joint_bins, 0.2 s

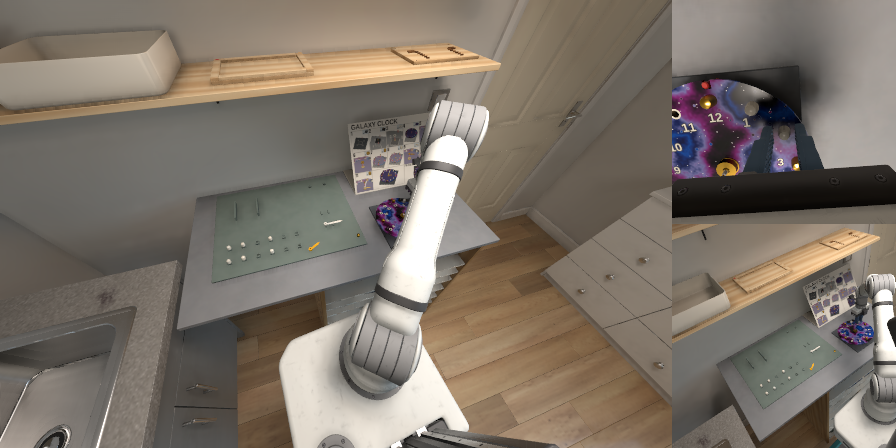R joints 44 46 87 0 47 -40, 500 -429 50, 1 -1 -100, -8 -100 0, 24. Torso joints 578. Base. Head -21 50. Camera -4 121 705, 60 -23 -76, -36 -93 0

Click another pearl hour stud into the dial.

124 120 136 128 128 132 56 128 128 128 128 128 128
